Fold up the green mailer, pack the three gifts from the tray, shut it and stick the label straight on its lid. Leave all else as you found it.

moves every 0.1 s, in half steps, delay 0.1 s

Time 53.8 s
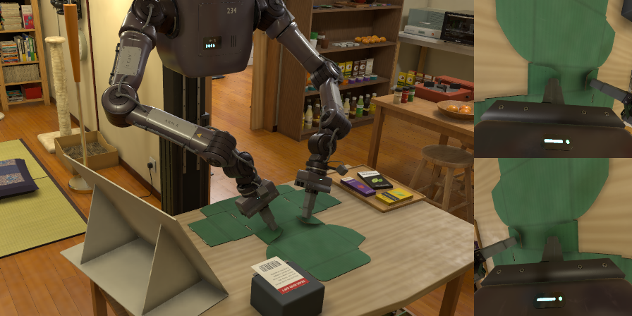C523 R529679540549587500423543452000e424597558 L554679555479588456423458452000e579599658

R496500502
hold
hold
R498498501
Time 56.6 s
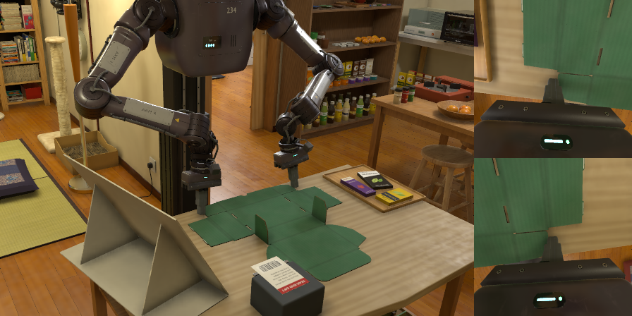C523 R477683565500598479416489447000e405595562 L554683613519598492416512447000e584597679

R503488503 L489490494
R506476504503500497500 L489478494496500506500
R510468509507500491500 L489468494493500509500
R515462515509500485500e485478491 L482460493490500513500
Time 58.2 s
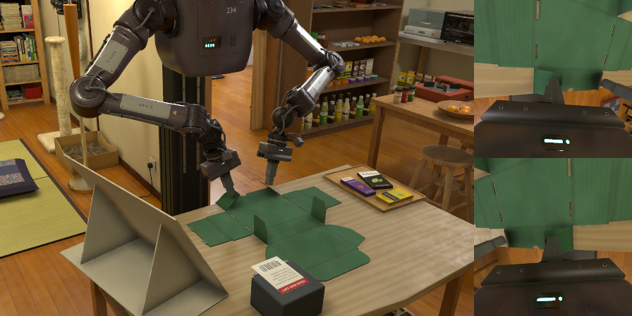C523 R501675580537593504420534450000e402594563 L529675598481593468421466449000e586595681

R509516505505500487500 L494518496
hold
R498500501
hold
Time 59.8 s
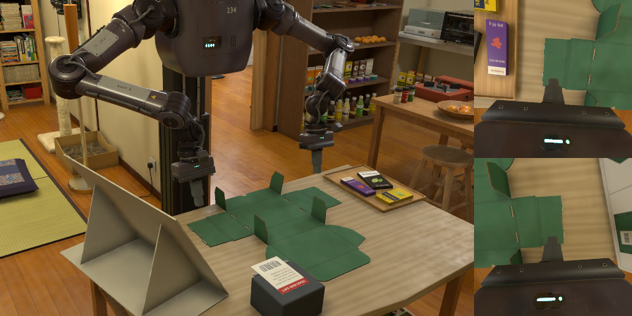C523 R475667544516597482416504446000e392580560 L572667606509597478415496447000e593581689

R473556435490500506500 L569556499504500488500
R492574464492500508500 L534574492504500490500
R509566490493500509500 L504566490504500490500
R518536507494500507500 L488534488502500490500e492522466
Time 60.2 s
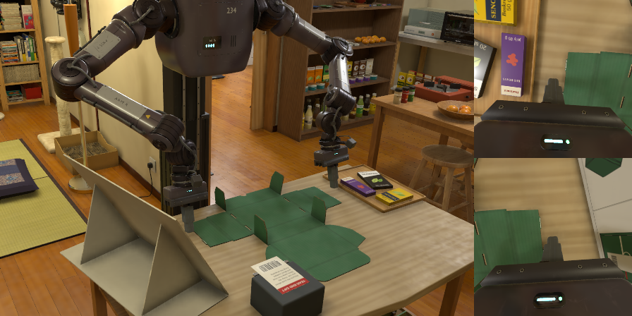C523 R471680533510597476416495446000e393581560 L585681605517597481416505447000e592584687

R522510517494500507500 L478510488503500492500e495516467
R521500519 L474500485502500495500
R519498514499500503500 L480500489
L488500492500500500500
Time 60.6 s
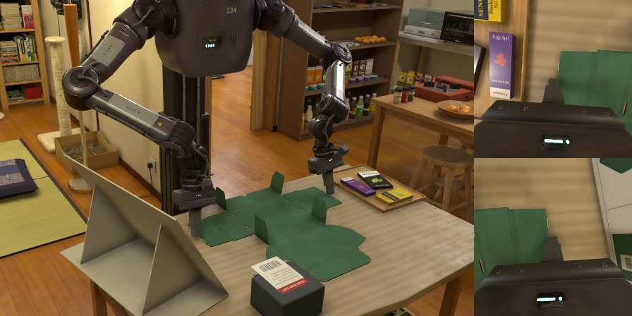C523 R475683535505596473416489447000e399587559 L581683602523596484416511447000e591588681

R509494505499500498500 L488496492
R507488506 L489490494
R508480510504500494500 L489480494496500506500
R511472511507500491500 L487472495493500509500
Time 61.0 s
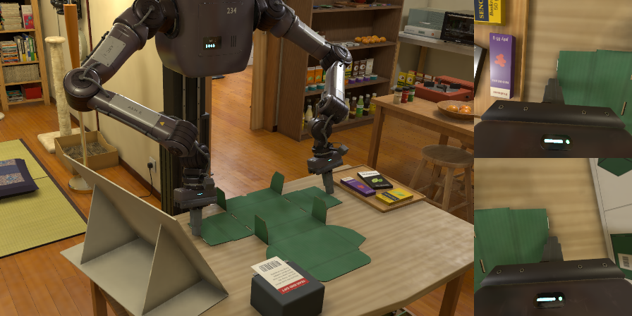C523 R475682535504596472416488447000e400588559 L581682602523596484416512447000e590588680

R514470514509498485500 L482468493490500513500
R517470515509498485500 L478470490489502515500
R520472517508500488500 L478472488492502512500
R522474517 L475474487
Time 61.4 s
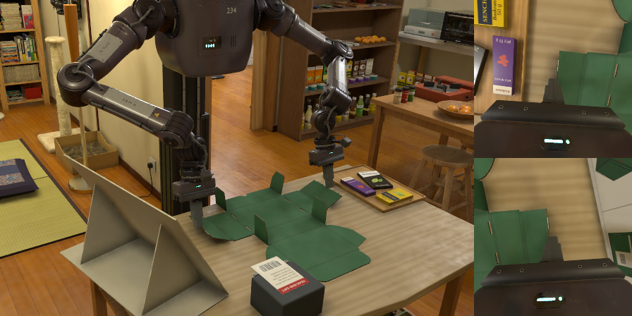C523 R476675536511597476415497447000e396585559 L580676601516596479416503446000e592585684

R525476518 L472474486
R526480520 L471478484
R528476521503500492500e512498493 L469476483494500507500
R532468524508500488500 L465468480490500513500
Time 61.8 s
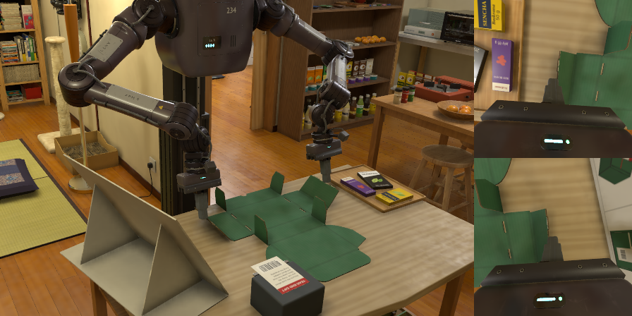C523 R480670538513597477415499447000e398584558 L576670598515597479416501447000e592585682

R534460525512498482500 L463460479488500518500
R540452529514498477500 L457452475486500523500
R547454534516500476500 L449454472484500524500
R553460538515500474500 L445462467482500525500
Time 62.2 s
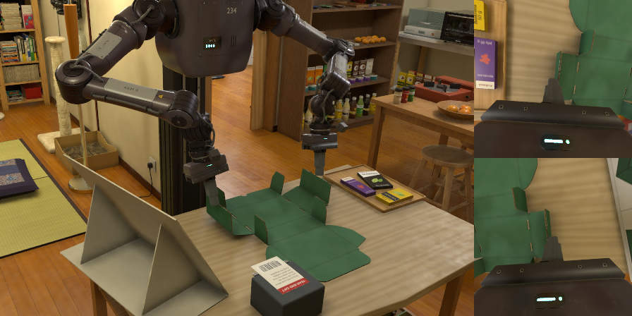C523 R489661543526595486417515447000e396582558 L567661593501595470417484447000e593584683

R558472541517500473500 L441472464483500527500
R563482541519500473500 L435480460483500527500
R563492543514500477500 L433492459486500523500e492518486
R563502543509500485500 L435504460489500515500
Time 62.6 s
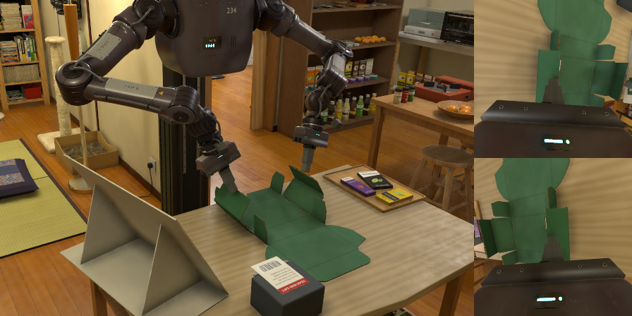C523 R502656552545589498422538451000e396584559 L554656584483589459422462450000e592586684

R549508534505500491500 L451508471494500507500
R521504515 L478504488
R502500504
hold
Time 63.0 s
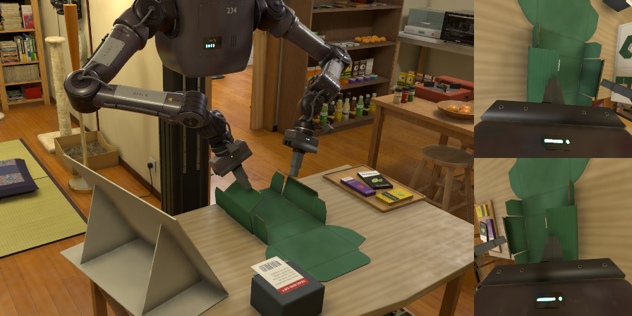C523 R511657557550587501424544452000e401589559 L546657579479587456424457452000e590590679

hold
hold
R467486479494500511500 L533486521507500491500
R435470458487500521500e488460481 L565470540513502479500
R425460451484500524500 L573460545516500476500
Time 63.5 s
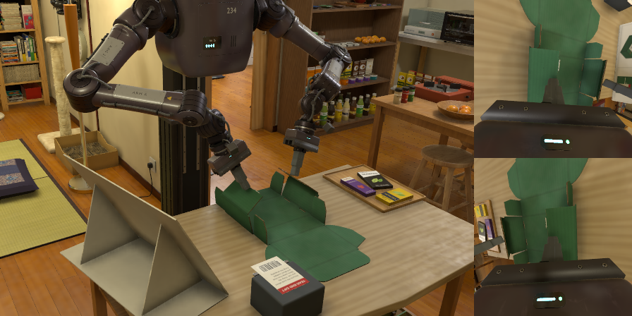C523 R508656555547588499423540451000e400587559 L549656581481589458423460451000e591588680

R431460460484496524540 L560460540514504477540
R453474492485478521540 L515470515505524481540
R472492527487458516540 L468484490496546486540
R482500540491448515540 L445494478494556492540
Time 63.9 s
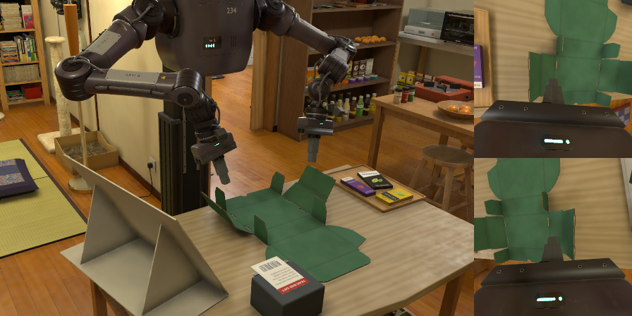C523 R494648548532594491421521442000e398579555 L559648588493594465414477455000e594582680

R483502542491446515540e518492486 L443500474494558492540
R487504542490444513540e524478479 L446506475494556492540
R488506540490446513540e528468473 L450512473492556492540
R490512539493446514540e535476475 L452518473492556492540
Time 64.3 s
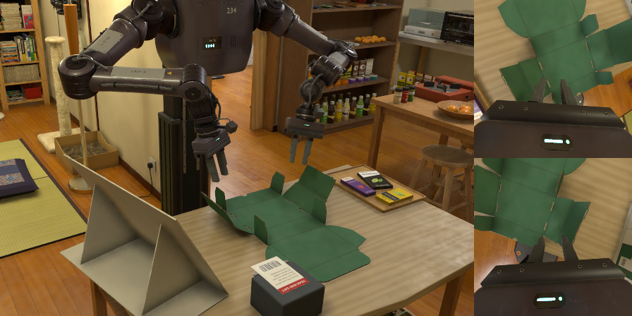C523 R491649557524597496451509413041e401577553 L548648582484593466402483497036e592585671

R492516538493446514540e540482477 L453522472492558492529
R493520535490448513540e546478476 L455524469492558492500
R495524535490448513500e551480476 L455526469492556492500
R499526533493446514500e555492481 L453526470492556492500
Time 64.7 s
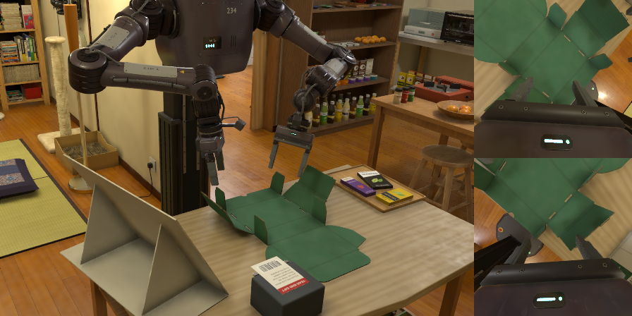C523 R489653565516599497489499401098e409571547 L537653575475592470409489541080e589588662

R501528532493446514500e563494484 L453528472492556492500
R501530534490446513500e566494486 L455526471492556490500
R500528530490450513500e563496489 L459524474494552492500
R500516520494470507500e539496495 L474514485496532495500
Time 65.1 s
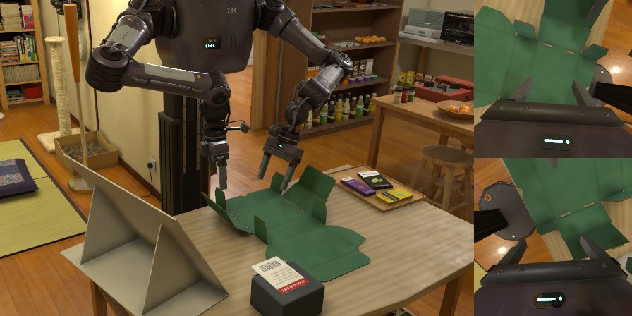C523 R489659572507600496532494405110e422570543 L527660568469592477435497576080e584589649

hold
R499498503500500500500 L499498503
hold
L501498502500500500500
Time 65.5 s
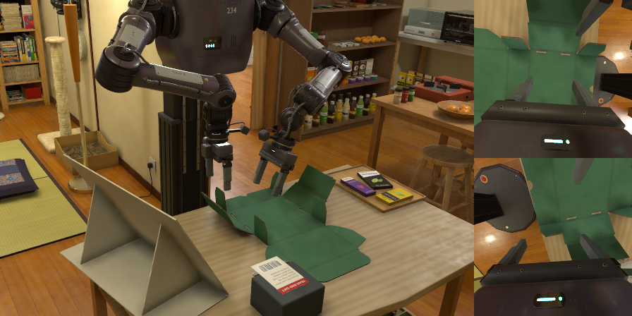C523 R489662575504600494544493411110e427569542 L523662566468593480447500585080e581589644

hold
hold
hold
R503524501501496502500 L485536491
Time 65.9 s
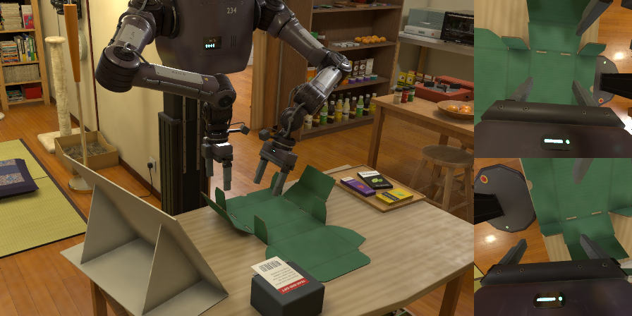C523 R489662574504600494544493411110e427569542 L524662566468593480447500585080e581589644

R506546500501490502500 L473572481
R506550498500490500500 L473578481
R505544496500492500500 L479566485
R504534498501492502500 L488548492
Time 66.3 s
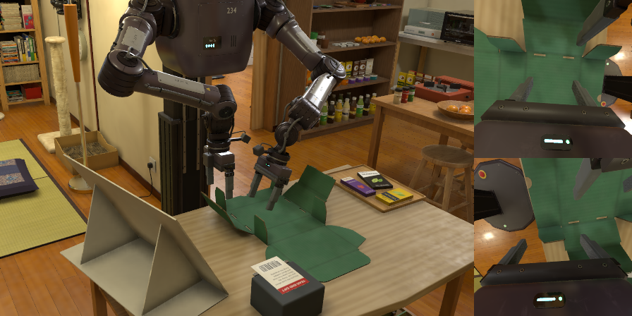C523 R490670574503600495549494413110e428573544 L519674563468593481447499585080e576593641

R504524500500494500500 L496530500e490504491
R503516503500496500500 L499520503
R503512501 L502518504
R508506492 L501518502
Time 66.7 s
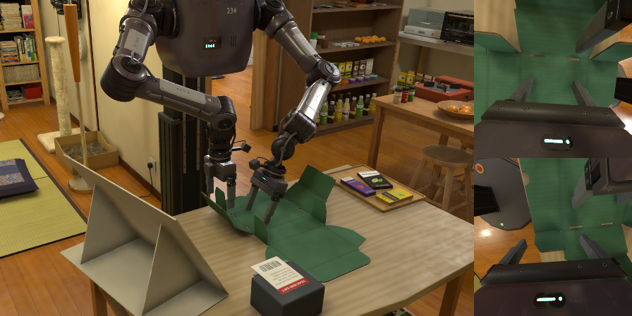C523 R491676573503600495553495415110e430576544 L518682561468593480447500585080e572595639

R510502483 L501524502
R510494483499500498500 L502526504
R509486485497500497500
R510476483494500496500
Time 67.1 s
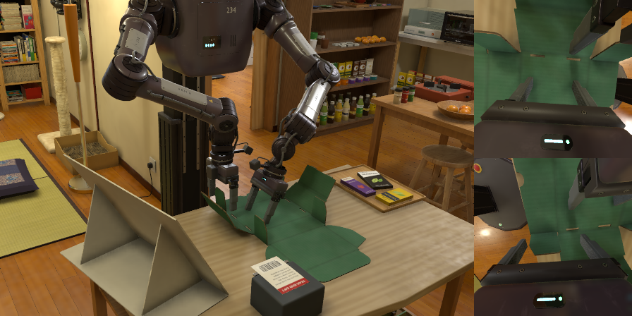C523 R493676571503600495553494416110e430575544 L518682561467592480447500585080e572595639

R512466478494500496500e499478492
R516464471493500494500e504476494
R522470465491500495500
R527476456491500493500
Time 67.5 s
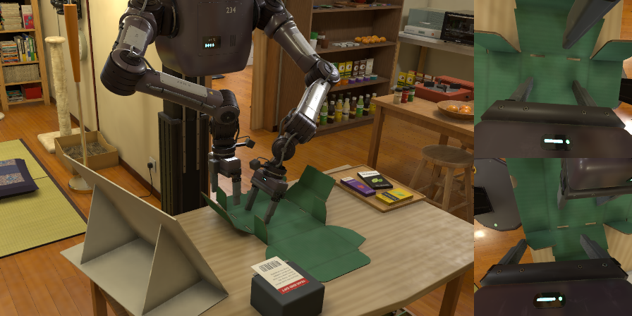C523 R495670567506599491553489416110e430571543 L518682561467592480447500585080e572595639

R529482451491502493500
R530492448489502494500
R529504451
R529512451491502493500
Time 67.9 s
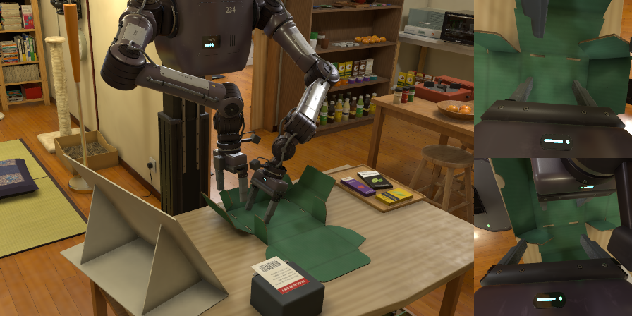C523 R500664560508599487553485417110e431568542 L518682561468592479447500585080e572595638

R523518458491502493500
R512518478
R503516492
hold
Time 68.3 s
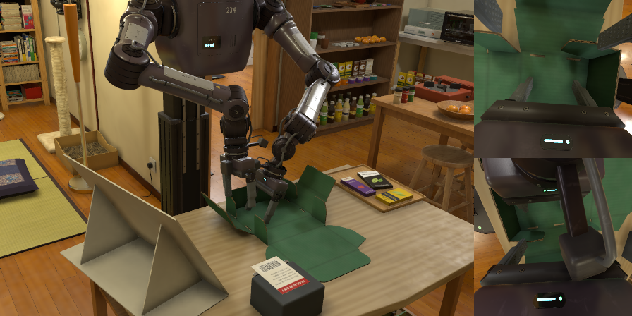C523 R505665552510598485553482417109e433568542 L518682561467592480447500585080e572595639

hold
L506482510504500498530
R497514499495500498500 L513436521508500499500
R496512502 L508402525
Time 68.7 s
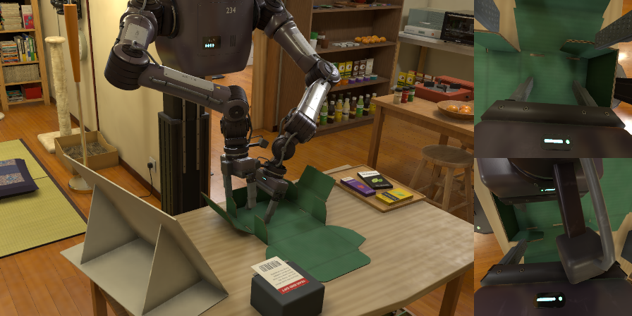C523 R505665551510598485553482417109e433568542 L518681562468593481447499585080e573595639

L501406534
L493438535
L486478530
L486524512
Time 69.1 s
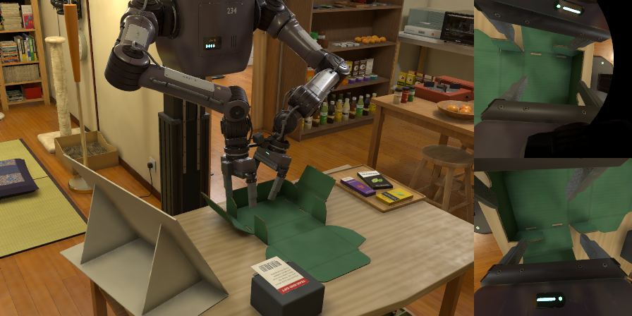C523 R505665551511598484553481417109e432568542 L519663568468593482447498585109e580590643

L488560496
L489576489
L489572489
L491552495
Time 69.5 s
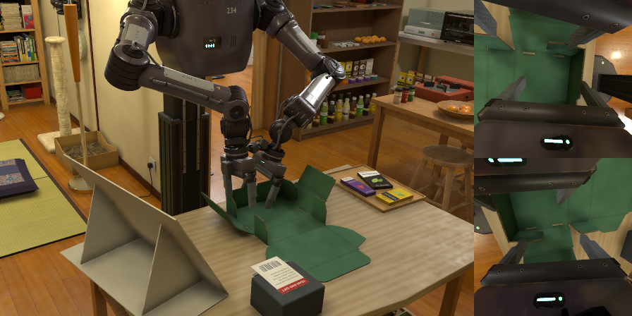C523 R505665551511598484553481417109e432568542 L516674569468593483447497585110e576594643

L497532497
L497522499e492500492
R498508501497500499483 L500520500
R510484483506500504500 L501520502
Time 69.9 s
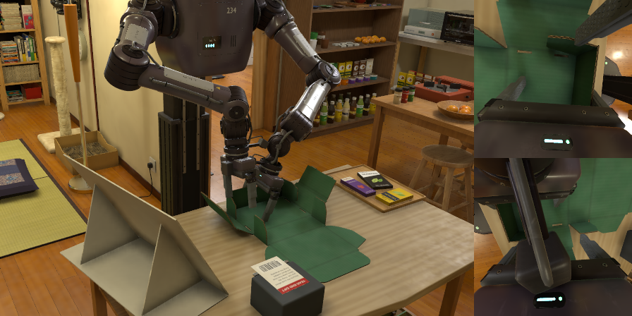C523 R505665551511598484553481417109e432568542 L515682567468593482447498585110e573596642

R526460459512500508500 L501520502
R542466435515500509500
R548492428515500509500e566484503
R542526435513500510500
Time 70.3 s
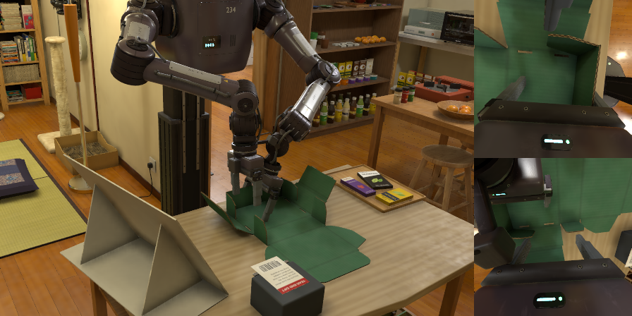C523 R510659543506599492553490416092e438565542 L515682567469593480446500584109e573597642

R533550449512500508500
R516568476509500505500
R500570496506500504500
R494556502
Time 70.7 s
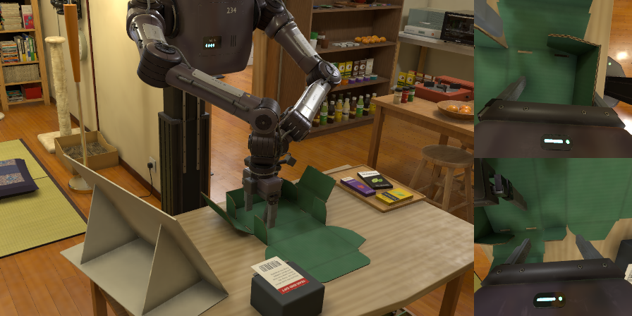C523 R518669532500600501554501416092e453568545 L515682567469593480446501584109e574597642

R495534504
R492512512503502501500
R486498519
R488486518503500501500
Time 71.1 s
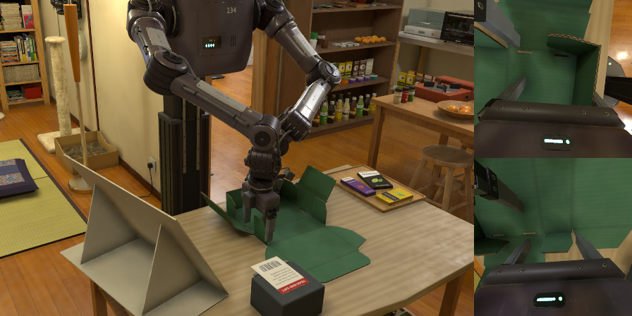C523 R516677534498600504553504416092e455573547 L515682567469593480446501584109e574597642

R487478516
R483476522
R481476527504500505500
R478478531507500506500
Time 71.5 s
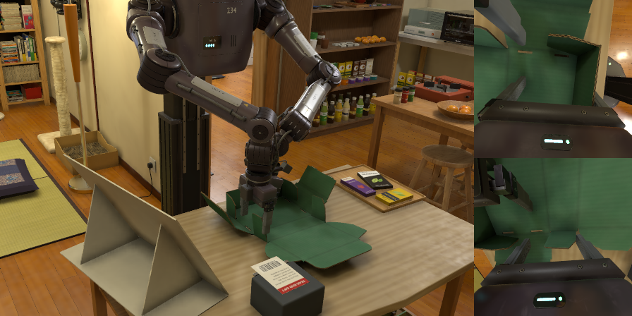C523 R515672537498600503553504415093e450571545 L515682567469593480446501584109e574597643

R473482535509498505500
R471490538509498505500
R471496540509498507500
R471500540
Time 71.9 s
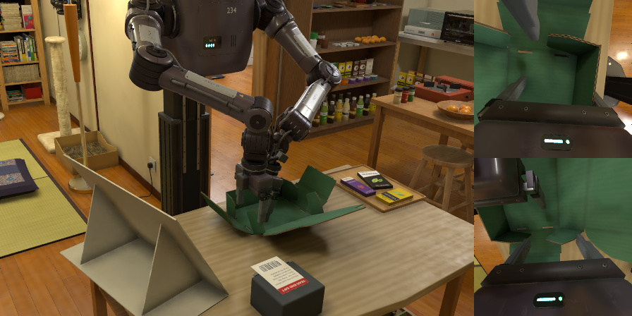C523 R511667542497600506553506415093e446569543 L515682567469593480446501584109e574597642

R471506540509500507500
R471514538506500504500
R473520535500500500494e487506499
R477526529492500497500
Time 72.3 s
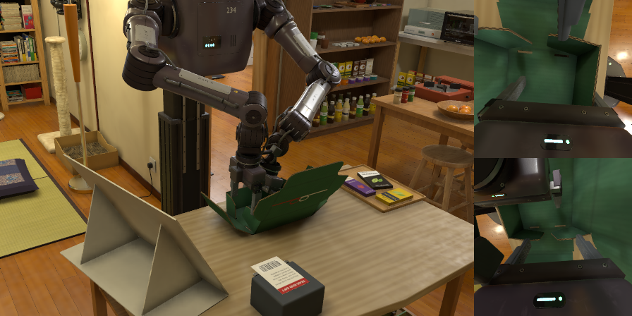C523 R507665549496600507553508416092e442569543 L515682567469593480446501584109e574597642

R485526521490500496500
R490522513495498498500
hold
R492516508
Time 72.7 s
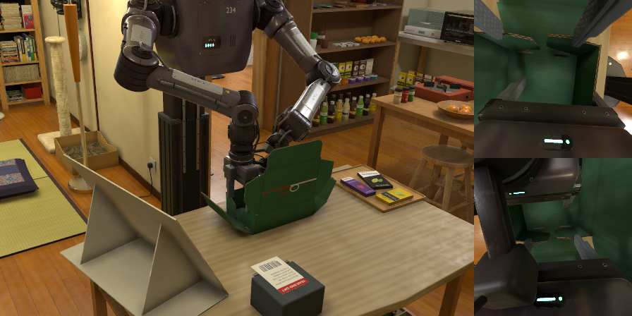C523 R505667553500600500554500416086e438569543 L515682567470593480446501584109e574597642

hold
hold
L502472510
L507426517
L513396516503498503500
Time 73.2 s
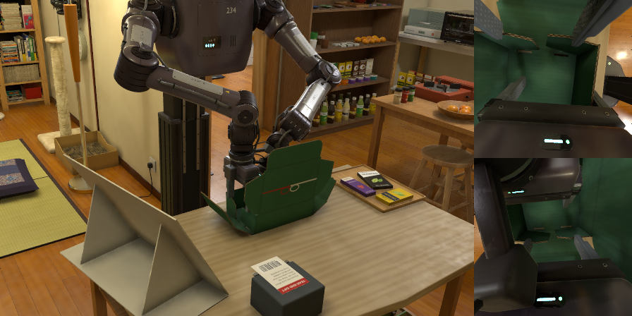C523 R505667553500600500554500416086e438569542 L515680568469593481446500584110e575596643

L523400523503494503500
L531424522505484507500
L536450524504472509460
L543464525502466510460
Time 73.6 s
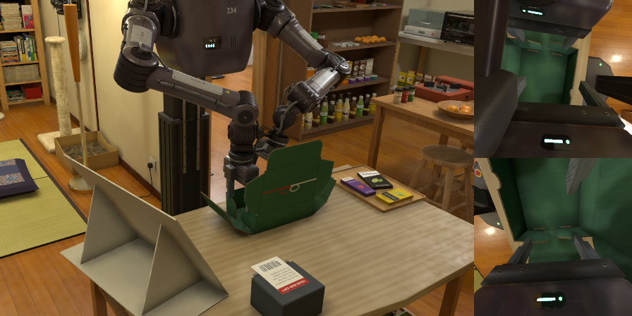C523 R505667553500600500554500416086e438569542 L520661572468593481441496581110e582590647

L548470526504464509460
L548476527505464511460
L550482527502464510471e526482561
L553490528502464510500
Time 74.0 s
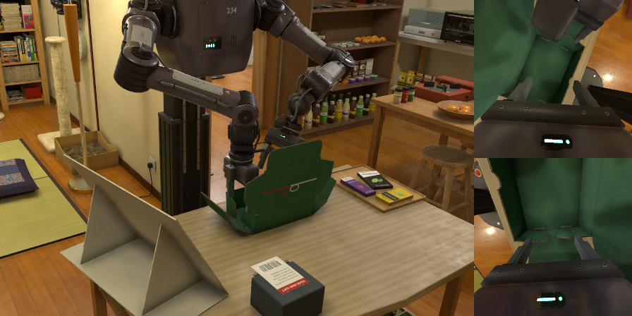C523 R505667553500600500554500416086e438569542 L531654577467591474422489562077e588589660

L555494527502464510500
L555498527502464510500
L554500525502464510500
L552502526502466510500
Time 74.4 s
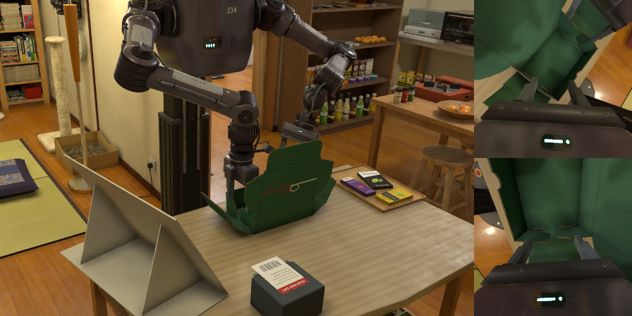C523 R505667553500600500554500416086e438569542 L543652583469589466409482537062e593585675

L555502527504466509500
L555500527504464509500
L555500527502464510500
L554500525502464510500
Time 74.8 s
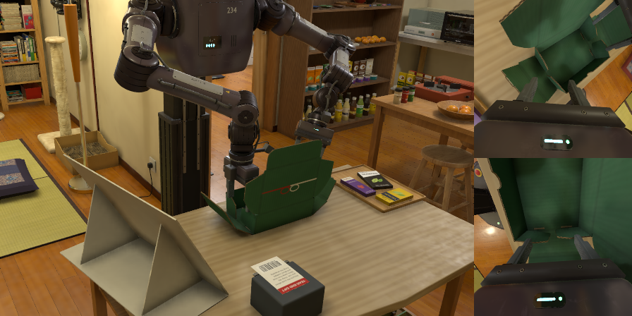C523 R505667553500600500554500416086e438569542 L556653589472588461404474510062e594580687

L554502525502464510500
L552500526502464510500
L553500528503464507500
L552500526503466507500
